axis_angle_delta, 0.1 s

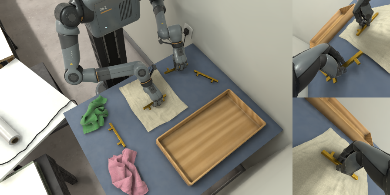R 479 8 819, 0 1 -100, 99 12 0, 9, tips 16 32 124, 24 57 125, 6 57 125, -13 55 121. L 374 227 853, 0 0 -100, -98 21 0, 6, tips 17 -32 123, 24 -55 125, 6 -54 124, -13 -53 121. Base. Camera 984 -365 1938, -43 26 -87, 54 84 -1

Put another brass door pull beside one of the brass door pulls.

right position: 0.0 0.0 0.0; rotation: 0.27 -0.37 0.89 0.2; gripper: 1.1; thumb: 0.0 -0.1 0.0; index: 0.0 0.2 0.0; middle: 0.0 0.2 0.0; ring: 0.0 0.2 0.0
left position: 0.0 0.0 0.0; gripper: 0.0; thumb: 0.2 -2.3 -0.8; index: -0.1 1.5 -0.6; middle: 0.0 0.6 -0.3; ring: 0.0 0.3 -0.1
base: 0.0 0.0 0.0
